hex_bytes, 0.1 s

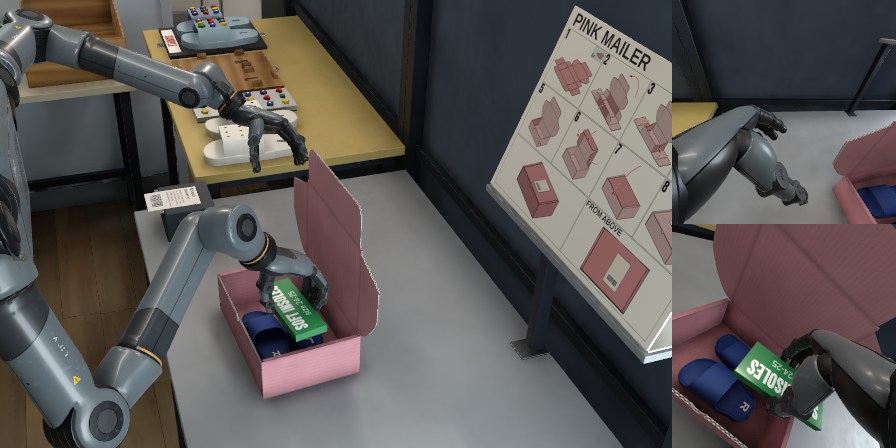R -72 913 1142, 0 100 -1, 87 0 49, 54, tips 16 12 124, 27 82 125, 6 83 125, -16 82 121. L -108 843 1514, 28 76 -59, -89 -2 -45, 86, tips 17 4 123, 28 -98 125, 6 -98 125, -17 -98 121. Base. Camera 1053, 1 55 84, 100 -1 0

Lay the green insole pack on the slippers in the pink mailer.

8F485480680180184D97D8008008008008008008008008008008008008008008008008008001B5800800800800800800800800800800800800800800800
